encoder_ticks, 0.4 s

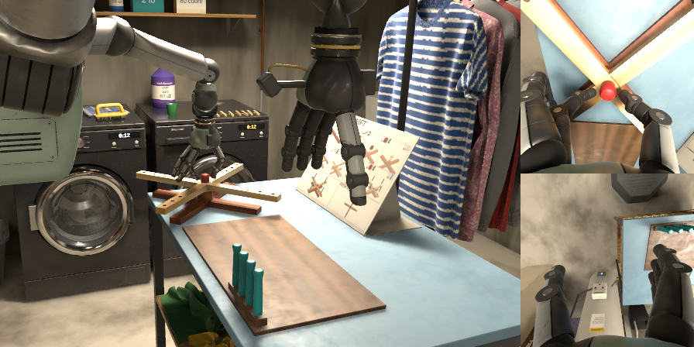R joints -14 133 24 125 -67 36 57, 415 -335 380, 0 0 -100, 0 100 0, 126, tips 0 -75 145, 23 74 147, 0 74 147, -23 74 147. L joints 92 61 -118 60 -67 14 -88, 524 600 98, 0 0 -100, 100 1 0, 33, tips 0 27 145, 23 -89 139, 0 -24 147, -23 -87 141. Torso joints 799. Base. Camera 82 -922 580, 36 89 -29, 93 -37 2
1890,3564,2326,3468,1289,2457,2701,126,0,-75,145,23,74,147,0,74,147,-23,74,147,3096,2745,702,2727,1283,2202,1042,33,0,27,145,23,-89,139,0,-24,147,-23,-87,141,799,0,0,2048

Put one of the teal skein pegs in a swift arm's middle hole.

1891,3563,2326,3469,1288,2457,2701,126,0,-75,145,23,74,147,0,74,147,-23,74,147,3141,2777,721,2813,1236,2164,1079,34,0,27,145,23,-101,131,0,-24,147,-23,-101,130,799,0,0,2048
